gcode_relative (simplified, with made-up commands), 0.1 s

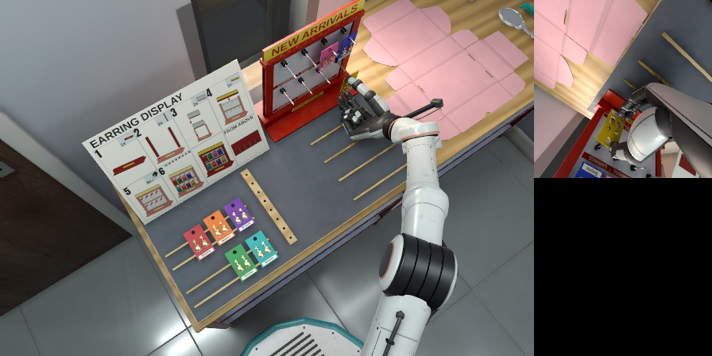R 716 -577 116, 100 1 -1, -1 0 -100, 64, tips 21 24 176, 33 109 178, 9 112 178, -14 61 80, -31 59 73. Base. Camera 309 -17 1096, 30 -20 -93, -56 -83 0

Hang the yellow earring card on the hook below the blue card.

G91 G1 X0.4 Y1.6 Z0.6 A0.0 B0.0 C0.0 S49.9
